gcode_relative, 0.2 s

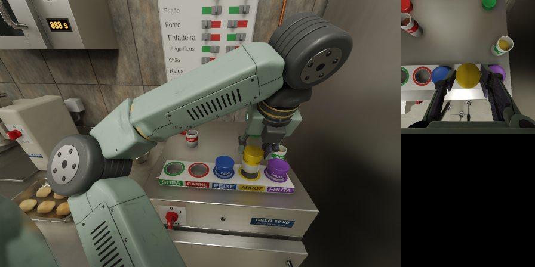R 571 113 116, 37 20 -91, 47 -88 0, 51. Base. Camera 231 51 343, 71 49 -50, 56 -83 0

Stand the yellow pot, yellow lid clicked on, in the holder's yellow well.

G91 G1 X-0.3 Y-0.2 Z-1.7 A0.0 B0.1 C-0.2 S42.4
